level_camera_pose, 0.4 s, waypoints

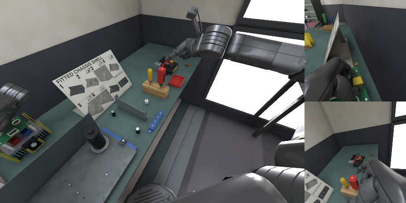R 87 248 522, -67 64 38, 49 0 87, 47, tips 15 4 125, 15 89 125, 6 44 74, -10 40 66, -21 39 60. L -711 483 302, -51 83 23, 41 0 91, 8, tips 15 -31 124, 15 -63 125, 7 -45 63, -10 -43 56, -22 -42 51. Base. Head -16 47. Camera 631, 0 73 68, 100 1 0
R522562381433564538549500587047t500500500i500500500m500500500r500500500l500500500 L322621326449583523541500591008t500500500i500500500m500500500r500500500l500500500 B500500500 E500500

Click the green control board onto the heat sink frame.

Rr500500499 L322621326449583522541500591014t500503500i500496500r500501500l501500500
